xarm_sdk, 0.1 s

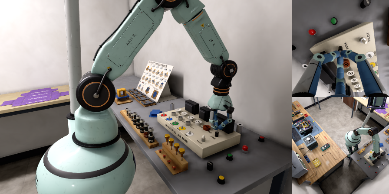R 447 -90 105, 0 0 -100, -59 81 0, 2, tips 0 -10 146, 8 4 146, -7 3 146. Base. Camera -104 -574 493, 39 86 -33, 90 -43 -5
arm.set_servo_cartesian([446.7, -90.3, 105.1, 179.9, -0.1, -143.7])
arm.set_gripper_position(13)
arm.move_thumb(0.0, -10.2, 146.1)
arm.move_index(8.5, 4.1, 146.4)
arm.move_middle(-6.7, 3.4, 146.3)
base.move(0.0, 0.0, 0.0)

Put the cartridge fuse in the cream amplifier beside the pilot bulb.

arm.set_servo_cartesian([446.7, -90.3, 98.1, 179.9, -0.1, -143.7])
arm.set_gripper_position(0)
arm.move_thumb(0.0, -4.5, 143.3)
arm.move_index(3.3, 0.0, 143.3)
arm.move_middle(-1.5, -0.3, 143.3)
base.move(-0.1, 0.1, 0.0)
